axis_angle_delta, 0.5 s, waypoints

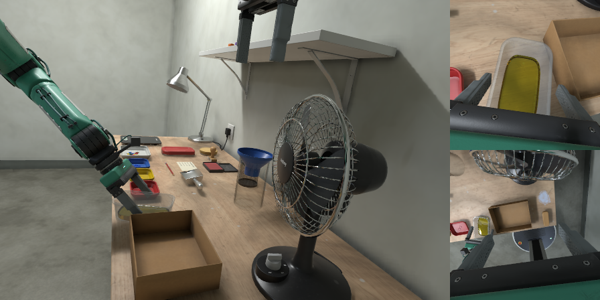R 577 22 449, 0 0 -100, 0 -100 0, 110. L 438 309 53, 63 -23 -74, -34 -94 1, 110. Camera 359 -389 400, 39 89 -25, 92 -37 12

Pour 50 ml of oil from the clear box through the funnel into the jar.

right position: 0.0 0.0 0.0; rotation: 0.75 -0.67 0.01 0.1
left position: 0.2 -0.1 -0.2; gripper: 7.0
